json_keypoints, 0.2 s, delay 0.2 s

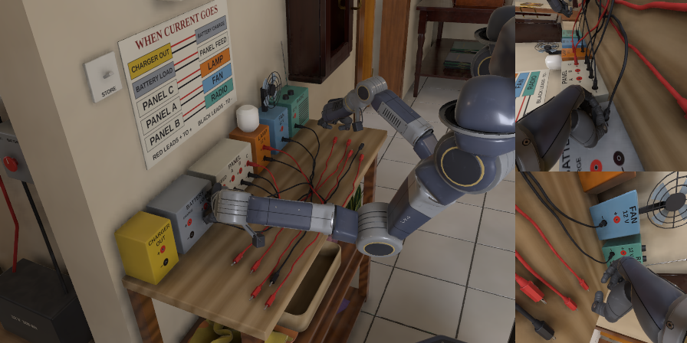R 528 -412 43, 10 -54 -84, 98 19 0, 8, tips 18 30 107, 18 64 107, 6 43 74, -10 40 66, -22 39 59. L 666 146 40, 77 3 -64, -4 100 0, 0, tips 18 -42 104, 20 -50 105, 6 -46 63, -10 -43 55, -22 -42 50. Base. Camera 61 919 757, 43 -74 -52, -88 -46 -7
{"right": {"points": [515.4, -347.7, 143.9, 513.7, -414.6, 43.3, 541.4, -409.3, 43.3], "thumb": [18.0, 30.5, 106.9], "index": [17.6, 64.0, 107.4], "middle": [6.0, 43.4, 74.2], "ring": [-9.8, 40.4, 66.2], "little": [-21.5, 39.4, 59.5]}, "left": {"points": [573.7, 142.3, 117.0, 665.4, 156.1, 40.2, 666.3, 136.2, 40.3], "thumb": [17.6, -41.5, 104.1], "index": [19.7, -50.4, 104.9], "middle": [6.3, -45.6, 62.6], "ring": [-10.1, -43.0, 55.4], "little": [-21.7, -42.3, 50.3]}, "base": [0.0, 0.0, 0.000]}

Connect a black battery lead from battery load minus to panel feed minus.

{"right": {"points": [516.2, -347.7, 143.6, 514.4, -414.6, 43.0, 542.1, -409.3, 42.9], "thumb": [18.0, 30.6, 106.9], "index": [17.3, 63.9, 107.3], "middle": [5.7, 43.4, 73.7], "ring": [-9.8, 40.5, 65.9], "little": [-21.0, 39.5, 58.9]}, "left": {"points": [574.9, 142.4, 112.6, 666.0, 159.2, 35.2, 667.1, 133.3, 35.2], "thumb": [17.6, -30.7, 107.6], "index": [17.7, -63.2, 107.2], "middle": [6.3, -43.9, 71.0], "ring": [-10.0, -40.9, 63.1], "little": [-21.3, -39.6, 57.2]}, "base": [-0.2, 0.0, 0.000]}
